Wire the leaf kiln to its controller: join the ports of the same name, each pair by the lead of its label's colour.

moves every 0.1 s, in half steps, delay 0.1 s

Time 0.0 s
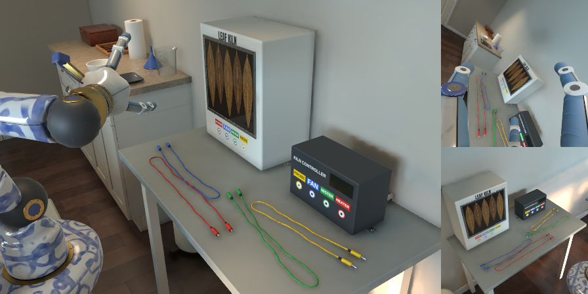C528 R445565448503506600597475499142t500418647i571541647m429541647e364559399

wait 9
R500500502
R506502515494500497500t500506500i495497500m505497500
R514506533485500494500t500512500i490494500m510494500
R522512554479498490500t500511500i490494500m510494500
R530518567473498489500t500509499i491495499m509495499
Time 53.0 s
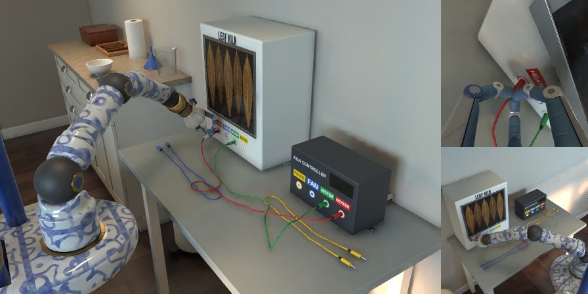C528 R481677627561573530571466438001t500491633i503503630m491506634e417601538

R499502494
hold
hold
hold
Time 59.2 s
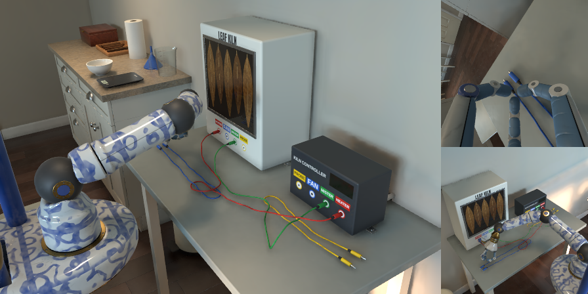C528 R440676616462579547550561438016t500483633i513508633m486508632e464612509

R569468414500534500500
R574478403500540500500
R576488401500544502500e499422401
R576492401498546502500e482420413
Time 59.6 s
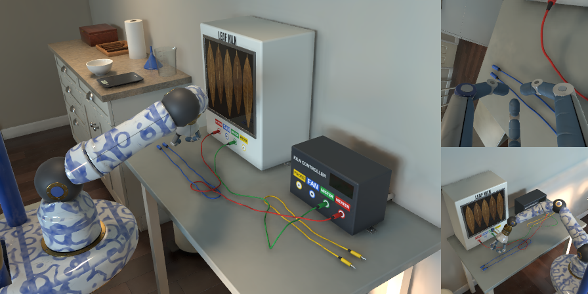C528 R456671597476579557531561427022t500481633i517509633m484509633e469597488

R576494401498552500500e472424425
R576496403498554500500e461426436
R574498403498556500500e445422460
R574500403498558500500
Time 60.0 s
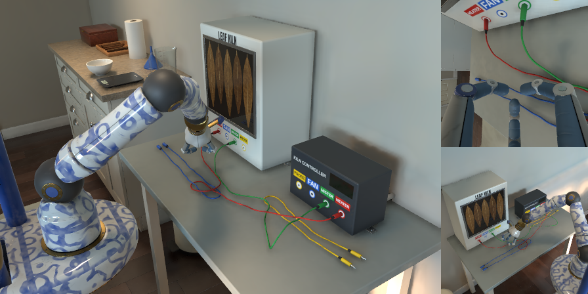C528 R473670575500579561500561421022t500481633i517509633m483509633e463580471

R574500403498560500500
R574502403496562498500
R574502403496562498500
R574498403498564498500
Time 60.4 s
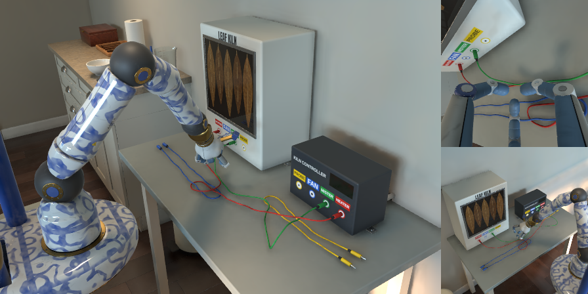C528 R490670554527579555464561429022t500481633i517509633m483509633e448564470

R576498401496564498500e431472568
R576498403496564498500e440486575
R576496405496564496500e454498575
R576496403496564496500e468508572
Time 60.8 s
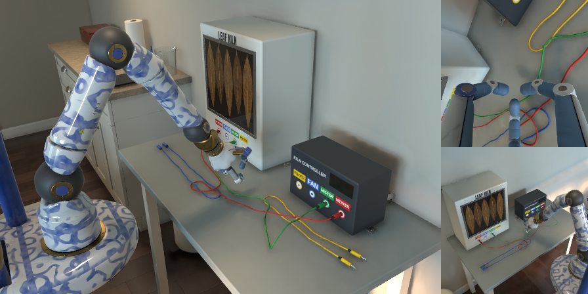C528 R507670531549579537435561455022t500481633i517509633m483509633e435558481

R576496405496562498500e485516566
R576496405496562498500
R576498403496560496500
R576498403496558498500
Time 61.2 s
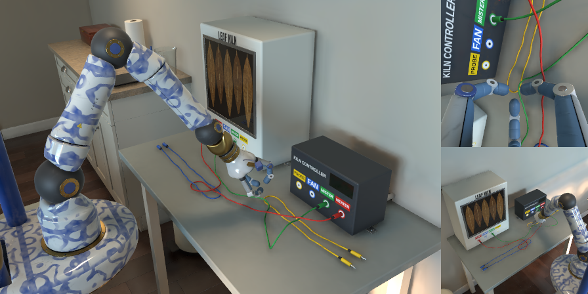C528 R524670509560579510421561490022t500481633i517509633m483509633e432560492

R574498405496556498500e543530505
R576500403496554498500e553532492
R576502401496552498500
R576506403498548500500
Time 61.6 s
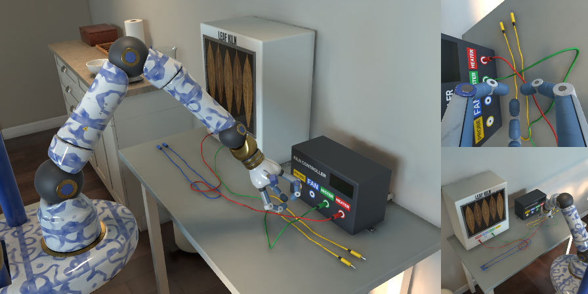C528 R540669486559579484424561522022t500481633i517509633m483509633e441566492

R573510410498542500500e567544469
R567518414498536500500e566548461
R558526427498528498500e561552465
R548530442500522498500e550550478
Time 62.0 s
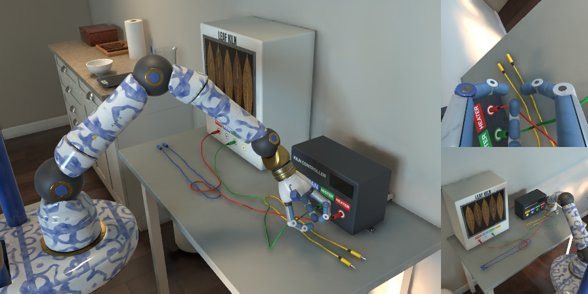C528 R555672466551579466434561544022t500481633i517509633m483509633e456575484

R534530462500514500500e537542486
R522528478500506500500e527532485
R513518489e515518488
R504506496e506506495
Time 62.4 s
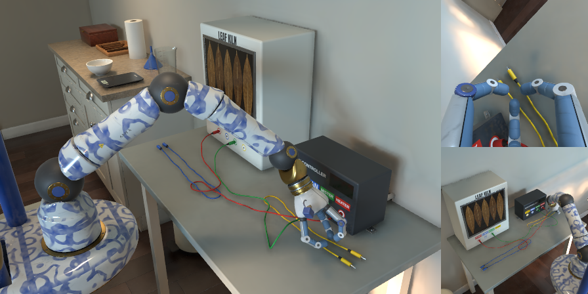C528 R562678458547579462438561550022t500481633i517509633m483509633e465585480

hold
hold
R513508494
R527518489498500498500
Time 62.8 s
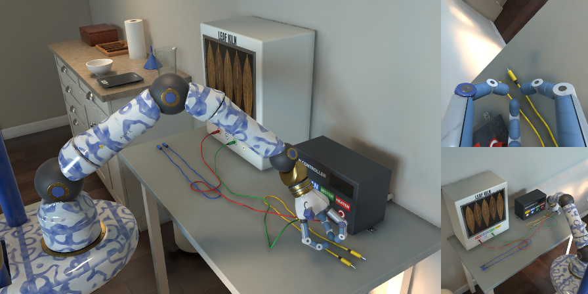C528 R563679457548579462438561550022t500481633i517509633m483509633e465585479

R530528485
R529532487500498500500
R521530490
R513526493
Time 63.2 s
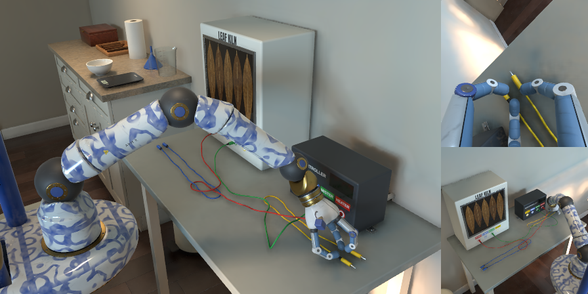C528 R569685454548579462438561549022t500481633i517509633m483509633e470593477

R506520497
R502514500
R502512498
R502510498
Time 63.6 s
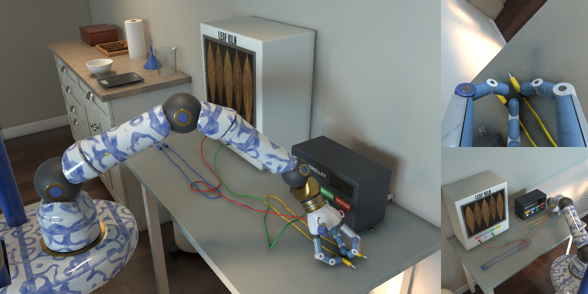C528 R571688454549579462438562549021t500481633i517509633m484508631e472596476

Rm499503502
Ri499501500
Ri499502500m499504502
Rt500503500i497500500m501502502
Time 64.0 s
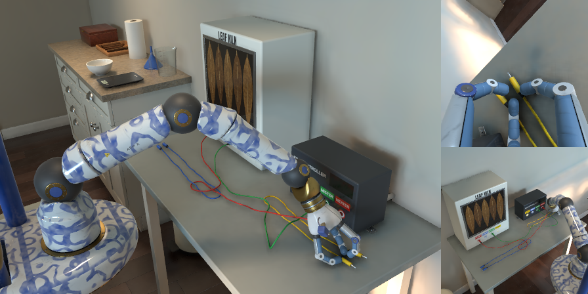C528 R571688454549579463438561549021t500481633i517508633m484508632e472596476

Rt500506499i495498500m503500501
Rm504499501
Rt500505500i495498500m504499501
Rt500504500i495498500m504500501
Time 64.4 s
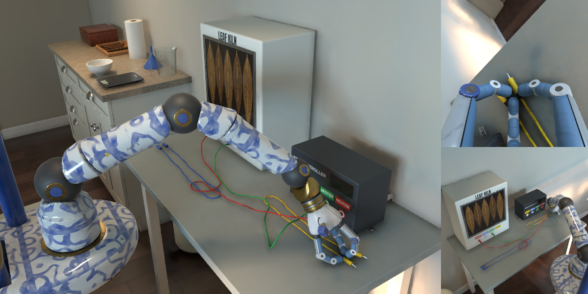C528 R571688455549579463438561549012t500487632i513506633m486505632e472596476

Rt500504500i495498500m505500500
Rt500504500i495498500m505500500
Rt500504500i500501500m501502500
Rt500502499i496498497m504501498
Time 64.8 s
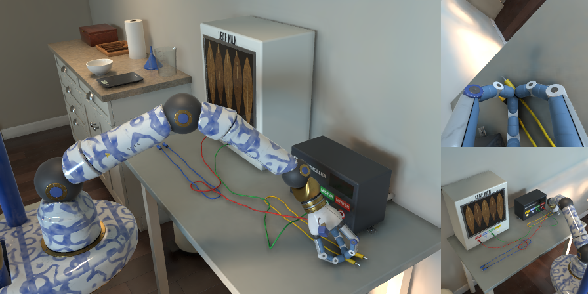C528 R571688454549579463438561549005t500491632i509505634m488504633e472597476

Rt500503498i494497496m507499497
R500506498m507499497
R498494498498500500500i493497496
R498482498t500502499i493496495m508499496
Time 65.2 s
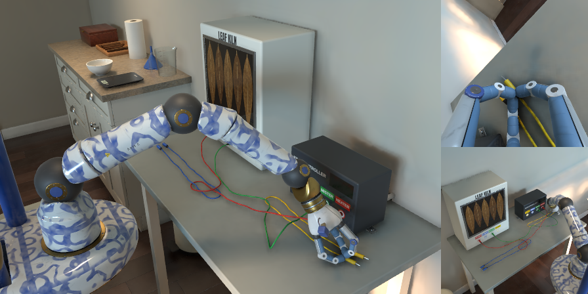C528 R571688454549579462438562549003t500493631i509505633m489503632e472597476

R494470503t500503498i492496494
R493462507i491495494m509498495
R491468509t500503498i490495493m510498494
R491478507t500504498i489495493
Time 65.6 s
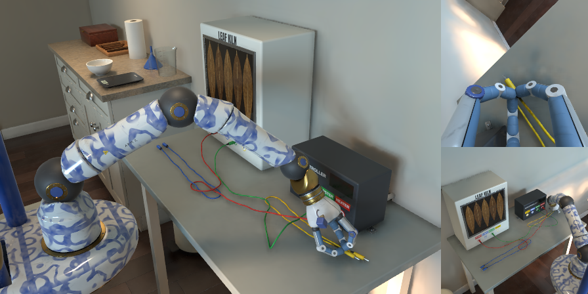C528 R569681455549578462438562548002t500494631i509504633m489502632e470592476

R494488505t500504497i489495491m511498493
Rt500505497i488494491
Rt500505496i488493490m512498492
Ri487492489m512497492
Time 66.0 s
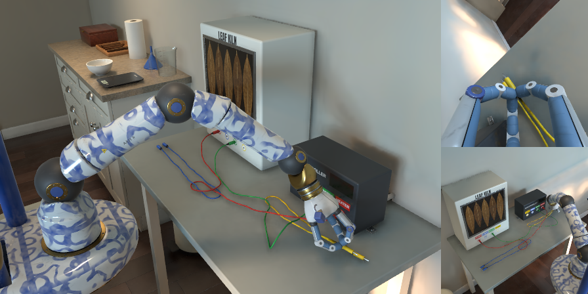C528 R568679456549578462438562548001t500495631i509505634m490502632e469590476

Rt500506496m513497492
R494490505500498500500i486492488m514497491
R487470511500492500500t500507495i485491487m514496490
R473456527500480498500
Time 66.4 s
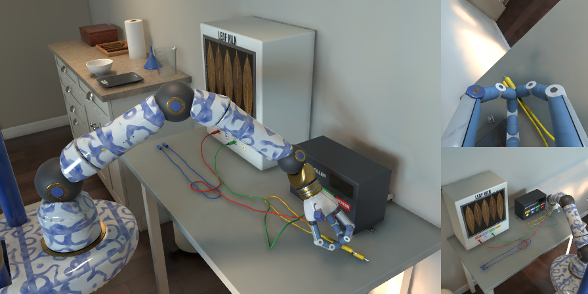C528 R568678457549579462437562547001t500495631i509505634m490501632e468589477

R457452549498466498500t500506495m514497490
R447462564498454498500i486491488m514497491
R444484573500448498500t500507495i488492490m513496491
R444498575500446498500i489492491
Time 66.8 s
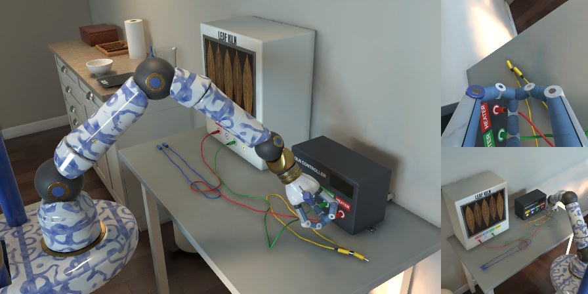C528 R558669468560577477428564527000t500495631i505504631m491502631e458575478

R456502559500454498500
R477502529
hold
hold
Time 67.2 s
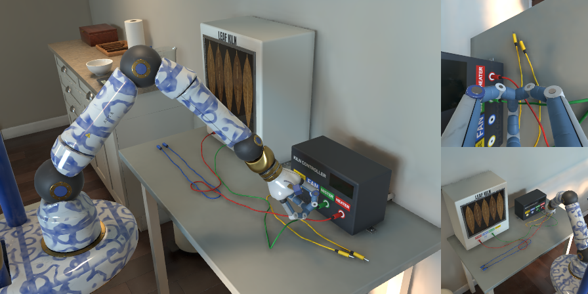C528 R551669479565576492425565508000t500495631i505504631m492502631e450569482

Rt500505497i492494494m509498494
R498496498500502500500t500502498i495496495m507500496
R492484499500510500500t500497500i500499498m502503498
R487480493500522502500t500489501i508504500m495506500
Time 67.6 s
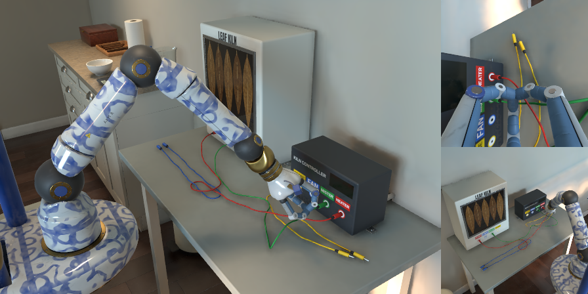C528 R550669478565576491425565509000t500494631i505505632m491502631e450569481

R490490481500538504500t500486502i511506501m491508501
R499504472501548506500
R505516471503556506500
R507524471503560506500t500499500
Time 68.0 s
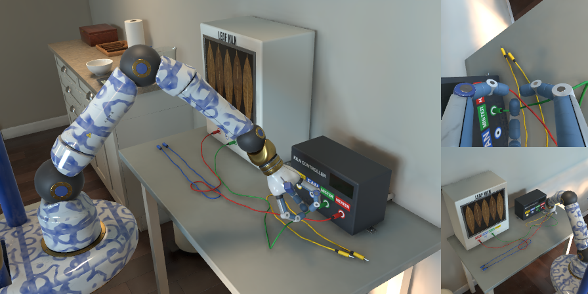C528 R549668473557578474429562533022t500481633i515510632m484510632e450569483

R507526475503556506500i501500500m500500501
R508524479502548504500
R506524483502540504500t500501500i500499500m501499500
R506524485502532502500
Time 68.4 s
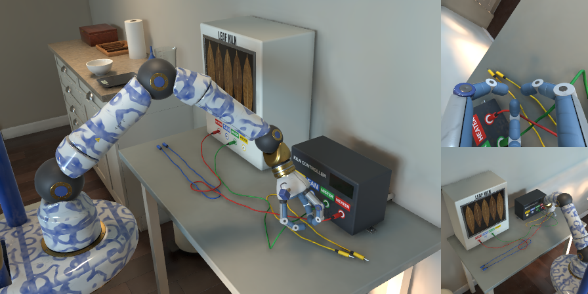C528 R550673468539581457446558560023t500480632i517510633m483510633e458578485

R506522485500518500500e523528493
R507518487500508500500e517518488
R503510494e509508493
hold
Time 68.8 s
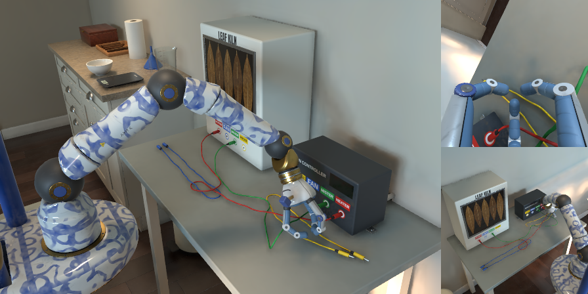C528 R551678465533582453453557567022t500481632i517510633m483510633e463584485

hold
R500500500
R504504498
R515518488
R522532479
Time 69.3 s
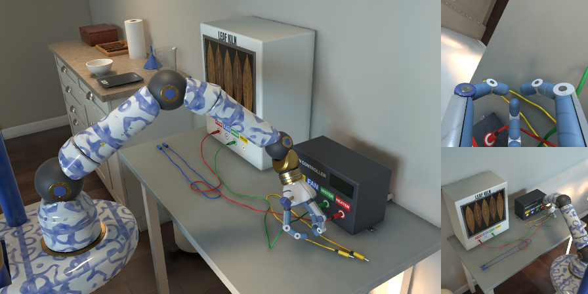C528 R551678465533582453453557567022t500481632i517510633m483510633e463585484

R522540481
R515538486
R507530493
R504518498
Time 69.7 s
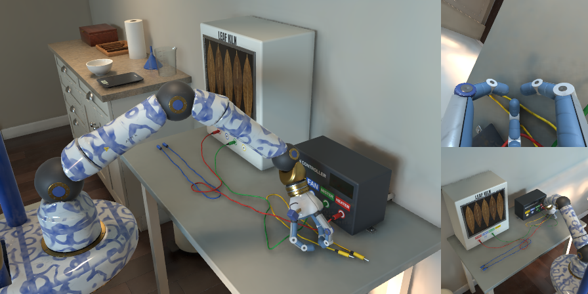C528 R556686461533582453453557567022t500481632i517510633m483509633e468592483

R500510498
hold
Rm500502501
hold
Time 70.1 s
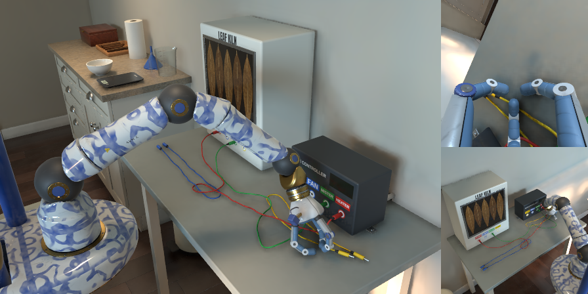C528 R556688461533582453453557567021t500481632i516509633m484508632e469593483

R496504496
R485502494
R473502491m501503501
R463502490m501503501
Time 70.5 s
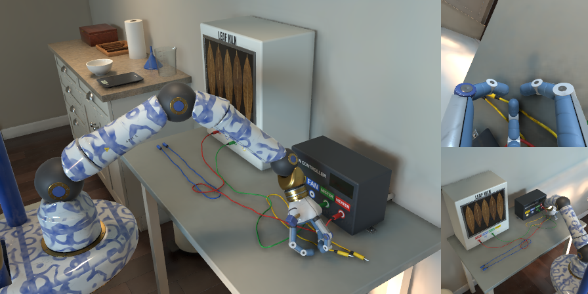C528 R554688460533582453453557568022t500481632i516509632m483508632e468592483

R458502488m501504502
R458502486
R458500486
R458500484498500502500m502504501
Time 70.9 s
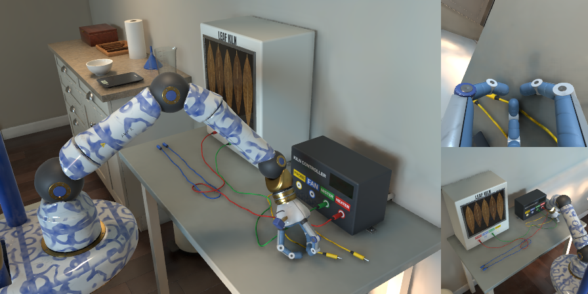C528 R546688458534582453453557567022t500481632i516509632m483508633e464586484

R460502486m502504501
R465502490
R473500491
R485502496
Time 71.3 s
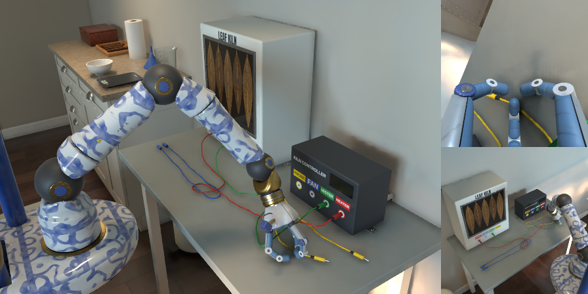C528 R538688455533582453453557567021t500481632i516509633m484509633e461581485

Rm501504500
R498502498
Rm500504500
hold
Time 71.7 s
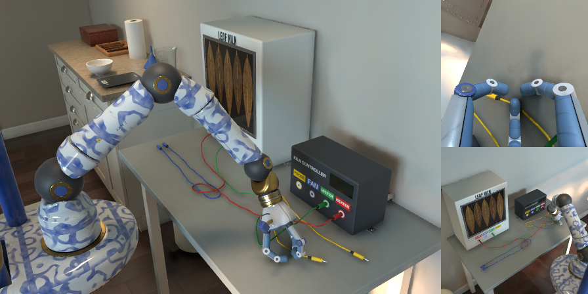C528 R537688455533582453453557567021t500481632i516509633m484510633e460580485

R496494502496492504500
R495486507493482509500
R497482508489468513500
R499482510486454520500m499499500
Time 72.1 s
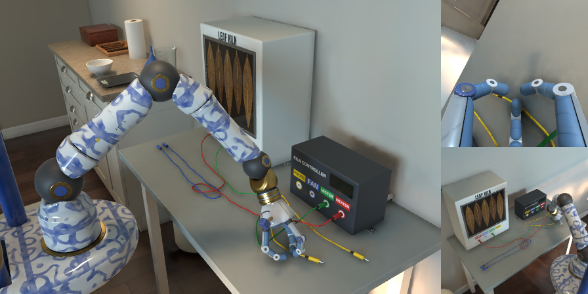C528 R537686456534582454444557560022t500481632i516509633m484513633e459579485

R501482508483444524500m499497500
R501484508481442524500
R503486506478440522500m500498500
R503486506478440522500
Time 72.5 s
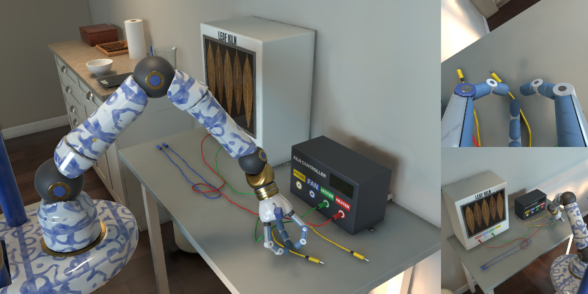C528 R537683458539581457417551522022t500481632i516509633m483510633e457575481

R503486506478442522500
R503486506478442521500
R503488506476440521500e491488489
R502488504476440521500e491488489
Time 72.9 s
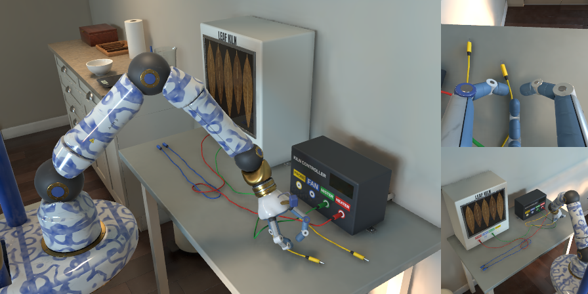C528 R538680459544581461411536474022t500481632i516509633m484510633e455572477

R502488504476440521500
R502490504476442519500
R504490502474442517500
R504488502474440517500
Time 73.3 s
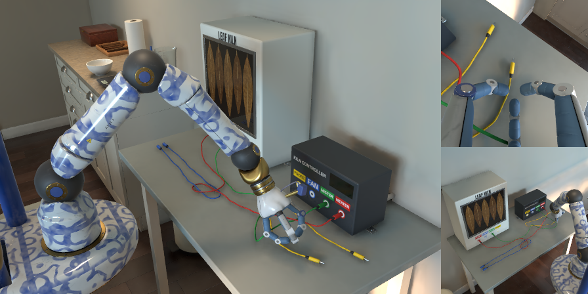C528 R539677460549580466429514431022t500481632i516509633m484510633e453569473

R504488500474442517500
R506490499474442517500
R510494499473442515500
R512498497473446513500
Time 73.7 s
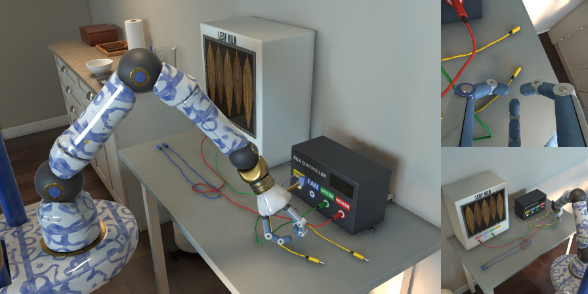C528 R540675460552580471466489407022t500481632i516509633m484510633e452568469

R510504497477454511500
R510508495483462508500
R510512495489474505500
R510516495492486503500
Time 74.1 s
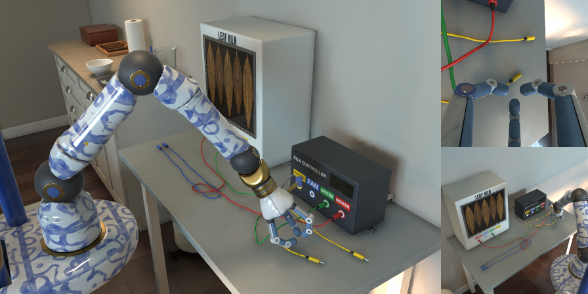C528 R542676459555580476499472404022t500481632i516509633m484510633e453568466

R506512495
hold
hold
hold
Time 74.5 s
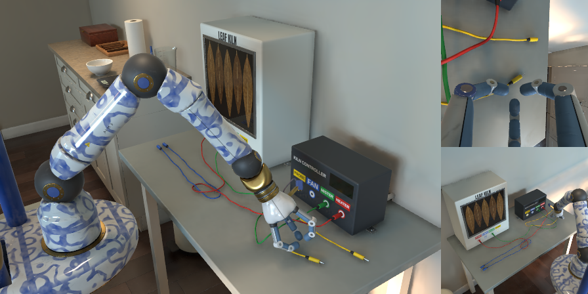C528 R543678459556580476502470405022t500481632i516509633m484510633e454570466

R511510495500506500500
R521520488500514502500
R522526483500518502500
R519528486500518500500
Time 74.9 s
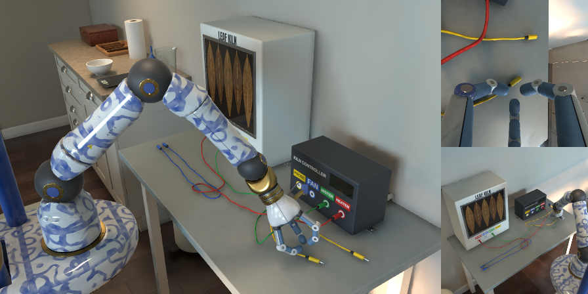C528 R546681457553580472496470405022t500481632i516509633m484510633e457572466

R513528491500512498500
R510528495500506498500
R506524495500502500500
R502514498
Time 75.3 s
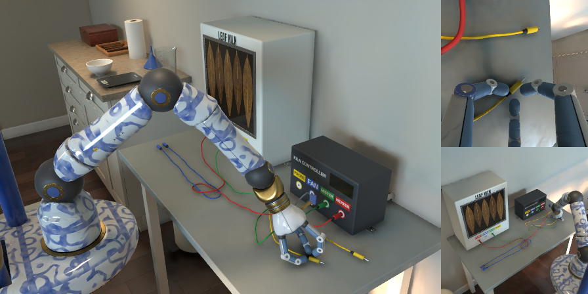C528 R549687455551580468488470405022t500481632i516509633m484510633e462578467

R500508500
Rt500499501
hold
Rt500498502
Rt500501501i498499500m502498500
Rt500504501i496498500m504497500
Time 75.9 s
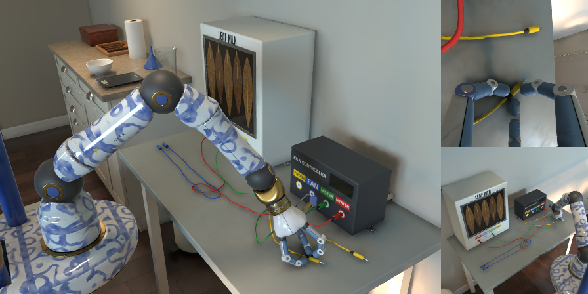C528 R549688455551580469488471405021t500482632i516509633m484510633e463579467

Rt500504501i496498500m504497500
R500506496t500504501i496498500m504497500
Rt500504501i496498500m504497500
Rt500504500i496497500m504497500
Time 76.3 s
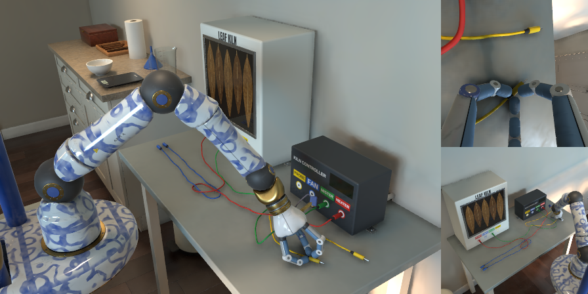C528 R549688455551580469488471405010t500488632i512507633m489507633e463579467

Rt500504500i496497500m504497500
Rt500499500i495497500m500499500
Rt500502498i497499498m504497497
Rt500504497i495498496m506496495
